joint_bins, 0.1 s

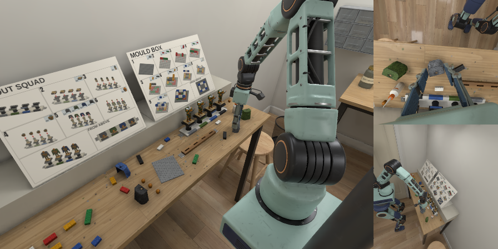R joints 45 36 9 106 -7 39 122, 408 -298 52, 0 1 -100, -43 90 1, 51. Torso joints 386. Base. Camera -35 394 635, 60 -51 -61, -64 -77 1

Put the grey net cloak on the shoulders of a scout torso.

128 128 128 128 128 128 128 70 128 128 128 128
